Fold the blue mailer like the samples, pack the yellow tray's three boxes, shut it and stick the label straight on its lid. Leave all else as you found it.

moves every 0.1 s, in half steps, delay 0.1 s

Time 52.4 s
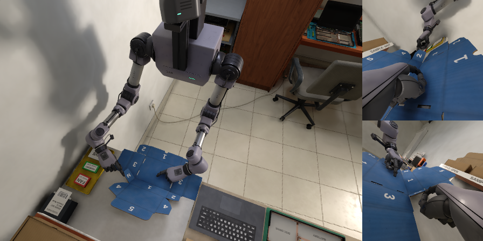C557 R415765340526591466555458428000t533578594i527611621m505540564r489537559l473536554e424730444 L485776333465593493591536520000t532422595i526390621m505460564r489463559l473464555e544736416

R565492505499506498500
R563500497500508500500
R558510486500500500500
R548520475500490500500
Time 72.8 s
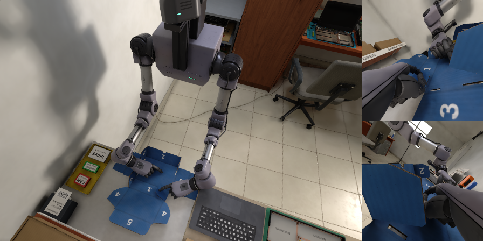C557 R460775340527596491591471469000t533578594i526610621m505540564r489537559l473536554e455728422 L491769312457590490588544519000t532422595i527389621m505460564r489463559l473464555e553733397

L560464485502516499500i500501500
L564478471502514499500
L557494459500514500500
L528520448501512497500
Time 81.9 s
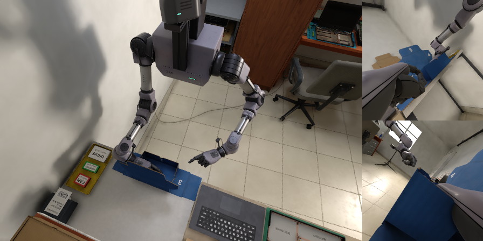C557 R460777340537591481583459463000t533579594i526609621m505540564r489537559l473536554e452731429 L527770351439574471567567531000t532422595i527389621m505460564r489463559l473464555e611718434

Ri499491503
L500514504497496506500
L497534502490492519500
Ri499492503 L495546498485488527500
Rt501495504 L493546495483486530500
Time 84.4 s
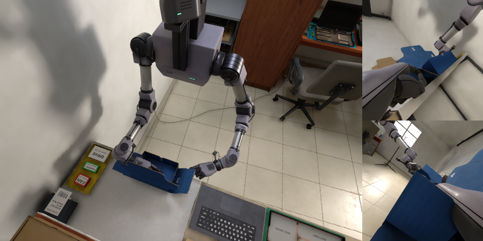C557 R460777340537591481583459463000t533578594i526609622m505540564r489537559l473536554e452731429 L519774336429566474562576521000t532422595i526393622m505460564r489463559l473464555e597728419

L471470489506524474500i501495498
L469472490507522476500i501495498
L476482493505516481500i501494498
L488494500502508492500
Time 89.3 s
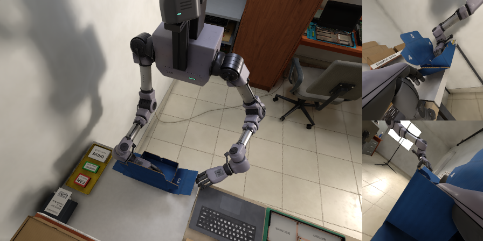C557 R460777340537591481583459462000t533579594i526610621m505540564r489537559l473536554e452731429 L532762325456589486585547526066t515492624i524411626m505411625r485410622l463410609e608720411

L456470506499520507500t500495500i499510500m500505500r501510500
L451468511499518507500t500497500i500504500m500505500r500505500l501505500
L453470515499516507500t500497500i500504500m500504500r500504500l501504500
L450472512499520507500t500496500m500502500
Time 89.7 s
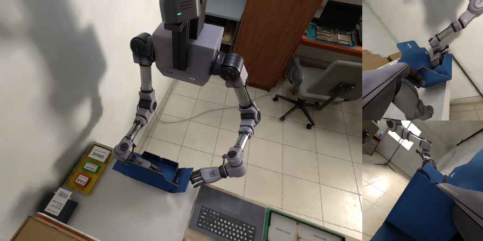C557 R460777340537591481583459462000t533579594i526610621m505540564r489537559l473536554e452731429 L523756326449586492585551512051t515486624i523421626m505420625r486420622l465419609e601724405

L447482511501526506500t501488499i499507499m500504500
L444488511501530506500t500501500i500500499m500501500r500499500
L444492511500530504500t500503500i500499500r500499500
L443494516501530502500m500494500r500500499
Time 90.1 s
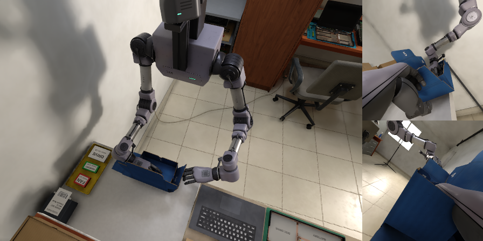C557 R460777340537591481583458462000t533578594i526610621m505540564r489537559l473536554e451731429 L513752327444583502583556497039t515480624i523425625m505428625r486422622l465421609e590728400

Rt500493506 L439498518502530499500t500502500i500496500r500501500
L456500511500526496500i500499500m500497500
L463502507500522496500
L466508510499518494500
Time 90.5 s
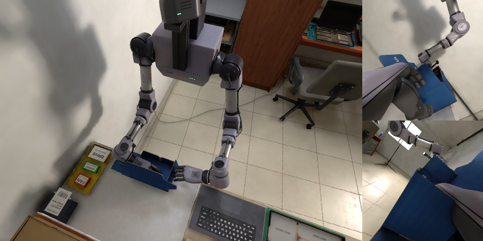C557 R460777341536591481583459462000t533578593i526610621m505540564r489537559l473536554e452731429 L501751330446583513581556481047t515484624i523422625m505422625r486422622l465421609e574731393

Rt500493507 L467512511497514490500
L472520511496508484500m500501500
L475526512494504481500i500496500
Rt499494507 L479530512492500477500i500495501
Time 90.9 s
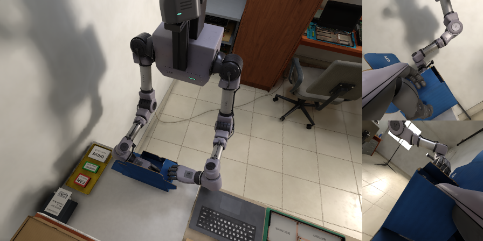C557 R460777341537591481583459462000t533578593i526610621m505540564r489537559l473536554e452731429 L495753331454587516583549472046t515484624i523426625m505422625r486422622l465421609e562731390

L484530511492498473500i500496501
L486528503494498476500i500500501m500499501
Rt500494506 L488526491i500501500
Ri500497501 L490526483498500492500m500501501
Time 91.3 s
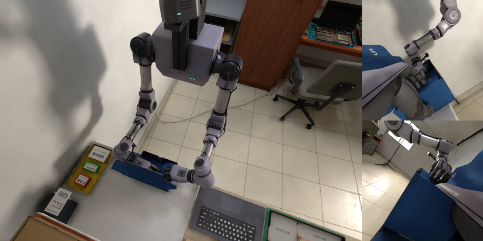C557 R460777341536591482583459462000t532578593i526610621m505540564r489537559l473536554e452731429 L492758331467594511589535470048t515484624i523421626m505421625r486422622l465421609e551732393

L489524481498500492500i500502499
L489526485497498490500
L492530490495498487500m500502500
L496524497496498489500i500502500m500503500
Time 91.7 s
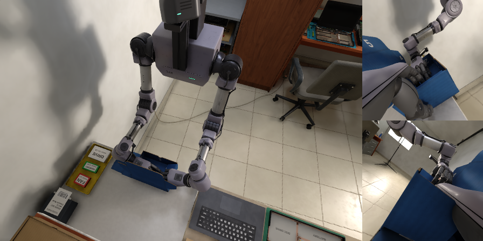C557 R460777341536591482583459462000t533578593i526610621m505540564r489537559l473536554e452731429 L489763328472595510591530470048t515484624i523422625m505421626r486422622l465421609e546730390

hold
Ri500497502
hold
Rt499495506 Lr500501500l500501500
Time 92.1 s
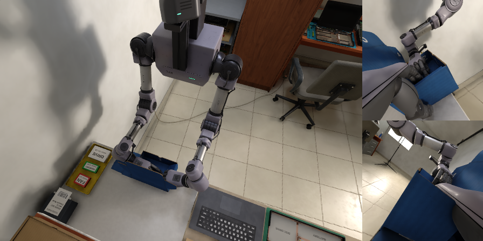C557 R460777341536591482583459462000t533578593i526611621m505540564r489537559l473536554e452731429 L489765327475597508592526470047t515484624i523423625m505422626r486422622l465421609e543730390

L503506501499500494500t500496500i500499500r500504500l501504500
Ri500496501 L503510498494502485500t500493500r500505500l501505500
L504512495494502481500t500497500i500501500r500501500l501505500
L507512496493500479500t500493499i500505500m500503499r500501500
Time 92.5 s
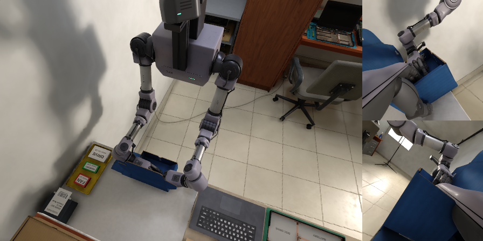C557 R460777341537591482583459462000t532579593i526610622m505540564r489537559l473536554e452731429 L489766326481598506593520469042t515480624i523422625m505423626r487425622l466426609e541729390

Ri500497501 L505508497496500484500t501483496i499511499m500506498r500503500
Rt500494506 L503506501498500492500t502472492i499516497m500509498r500504499
Lt502477492m500507498r500504499
Ri500496501 Lt502482493i499516496m500510498r500504499l500502500
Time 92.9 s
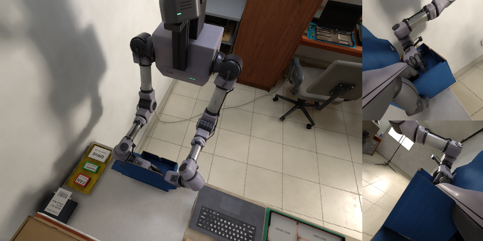C557 R460777341536591482583459462000t532579593i527611621m505540564r489537559l473536554e452731429 L490767325490599504594511468020t516465621i523430625m505429624r487428621l467427609e536728390

Lt502487496i499513497m500509499r500502500l501505500
Lt501489496m500508499l501507500
Lt501490497i499510498m500506499r500501500l501506500
Lt501494498i499507499m500504499
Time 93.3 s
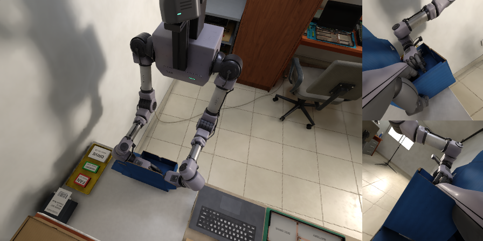C557 R460777341536591482583459462000t532579593i527611621m505540564r489537559l473536554e452731429 L490767325490599504594511468017t515465621i522433624m505432624r487430621l468433609e537728390

Lt501494499i500506499l500501500
L504502503t502484494i499511497m500506498r500502500l500501500
Rt501494506 Lt503478491i499514496m500507498l500502500
Ri500496502 Lt503477491i499515496m500509498r500502500
Lt503478491r500502500
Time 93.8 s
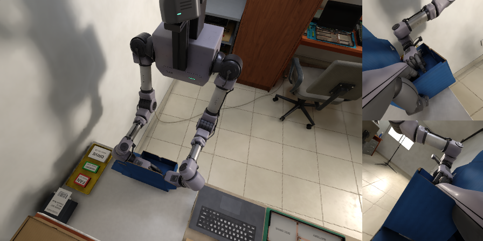C557 R460777341536591482583459462000t533579593i527611621m505540564r489537559l473536554e452731429 L490767325490599503594511468015t516464622i522434625m505433624r487432621l468434610e536728390

Ri500495502 Lt503478491i499514496m500509498r500502500l500503499
Lt503478490i499513496r500502500l500503499
Lt503478490i499512496m500507498r500502500
Lt503478490i499511497r500502500
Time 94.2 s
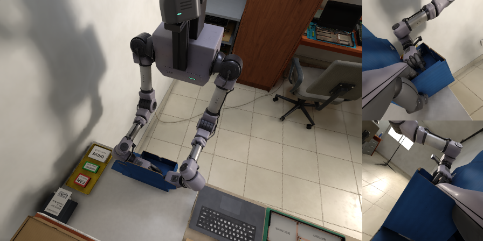C557 R460777341537591481583459462000t533578594i526610622m505540564r489537559l473536554e452731429 L491767325490599503594510468005t515460621i522441623m505440623r488434621l469437609e537728390

L496500505502500503500m500505499r500502500l499500500
Ri500496501 L499498503505500518500t503478490r500502500
Rt500495505 L501498502510500531500t503477489i499511496m500506498r500502500
L504496503513500536500i499512496r500502500
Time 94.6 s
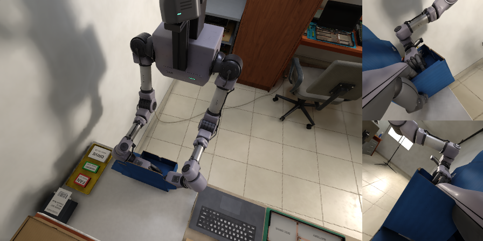C557 R460777341537591481583459462000t533578594i526610621m505540564r489537559l473536554e452731429 L491767325483598506593518469004t515459621i522441624m505440624r488437621l468436609e539729389

L504496503513500536500t504477489m500507498r500502500
L504494500512500539500
L504492500511500535500r500502500l500501500
L506494499508498523500i499510496m500504498r500502500
